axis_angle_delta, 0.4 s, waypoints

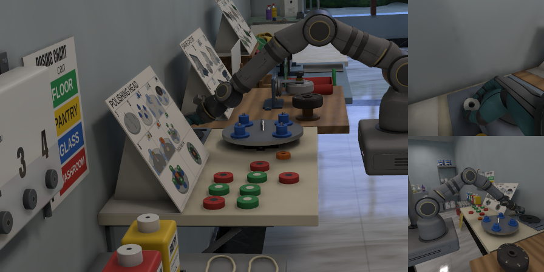R 714 25 27, 50 44 -75, 67 -75 0, 15, tips 13 20 104, 13 59 105, 5 37 59. Base. Camera 309 1897 581, 16 -95 -27, -99 -15 -6

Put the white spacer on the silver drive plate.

position: -5.1 -1.3 4.2; rotation: -0.01 0.00 -1.00 7.3; gripper: 0.0; thumb: 0.0 1.0 -0.2; index: 0.1 -1.0 -0.3; middle: 0.0 0.0 -0.3
base: 0.0 0.0 0.0
